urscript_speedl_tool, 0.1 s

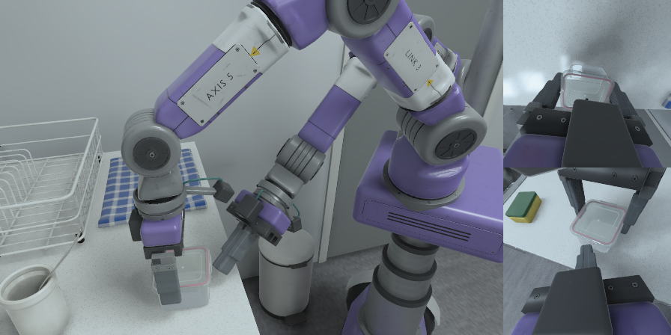R -49 398 391, -60 58 -56, -69 0 73, 0. L -127 391 371, 0 100 0, -13 0 99, 87. Camera 438, 0 48 87, 100 1 0

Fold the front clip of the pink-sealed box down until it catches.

speedl(in_tool([-0.033, 0.000, -0.046, 0.00, 0.00, 0.00]), a=5) # right
rq_move(255) # right
speedl(in_tool([0.006, 0.005, -0.001, 0.01, 0.06, 0.00]), a=5) # left
rq_move(0) # left
